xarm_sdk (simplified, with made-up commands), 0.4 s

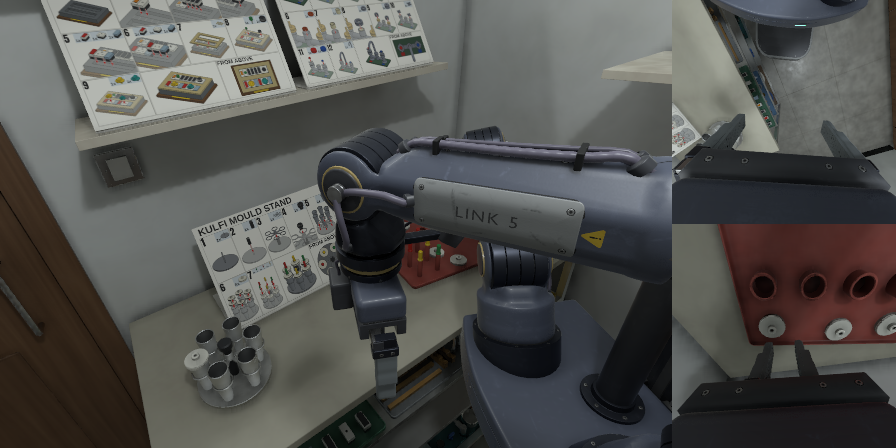R -95 -851 85, 12 -28 -95, 93 37 1, 30. L 376 24 377, 0 0 -100, 0 100 0, 110. Base. Camera 424 317 727, -5 -86 -51, -99 11 -9
right.set_servo_cartesian([-95.5, -851.2, 85.2, 179.7, 17.5, 111.7])
right.set_gripper_position(234)
left.set_servo_cartesian([375.8, 23.8, 376.5, 180.0, -0.1, 180.0])
left.set_gripper_position(850)
base.move(0.0, 0.0, 0.0)

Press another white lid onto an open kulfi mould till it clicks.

right.set_servo_cartesian([-113.3, -868.4, 58.3, 179.8, 18.1, 110.8])
left.set_servo_cartesian([375.7, 23.7, 376.5, 180.0, -0.1, 180.0])
